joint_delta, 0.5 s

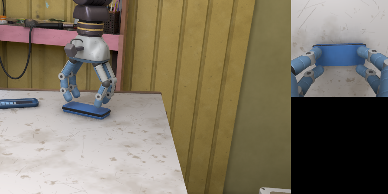R joints 43 37 94 0 48 -23, 730 -406 42, 1 -1 -100, 94 -34 1, 60, tips 18 -38 147, 18 38 147, -18 38 147, -18 -38 147. Torso joints 388. Camera 603 391 288, -2 -96 -28, -100 -1 9

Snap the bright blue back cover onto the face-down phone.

R500453469500578500527t500485500i500514500m500514500r500486500
